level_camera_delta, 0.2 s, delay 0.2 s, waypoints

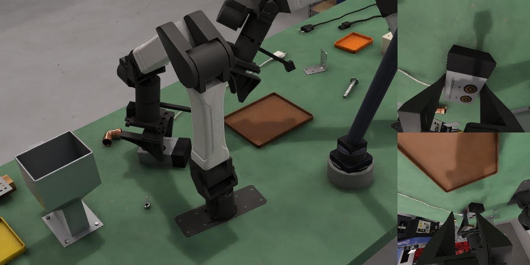R 23 720 1126, -52 83 -21, 36 -1 -93, 45. L -171 796 1031, -17 98 5, -22 1 -98, 75. Camera 828, -6 59 80, 99 11 0

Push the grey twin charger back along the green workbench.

R500500500499499500500 L499478499500501500500
